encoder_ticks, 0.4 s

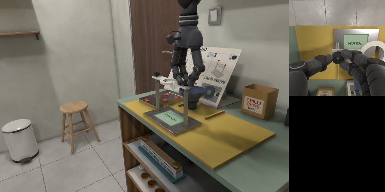R joints 112 40 -120 92 -74 16 76, 838 -325 206, 1 0 -100, 43 90 1, 16, tips 0 -21 176, 15 19 178, -15 17 177. Torso joints 726. Base. Camera 232 -606 386, 74 58 -34, 60 -80 -5
3327,2507,685,3098,1206,2227,2908,16,0,-21,176,15,19,178,-15,17,177,726,0,0,2048

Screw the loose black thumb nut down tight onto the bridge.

3327,2506,686,3100,1204,2224,3156,1,0,2,165,15,3,172,-15,1,171,725,0,0,2048
